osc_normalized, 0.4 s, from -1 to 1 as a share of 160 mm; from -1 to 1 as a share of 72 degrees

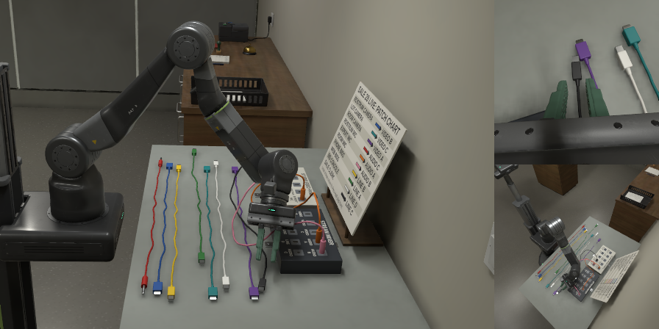R 549 -293 917, -15 -63 -76, -97 23 1, 24. Base. Camera 369 -1478 1664, 9 91 -39, 100 -8 6

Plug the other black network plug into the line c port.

[-0.014, -0.047, -0.022, 0.001, 0.000, 0.010, 0.57, 0.000, 0.000, 0.000]
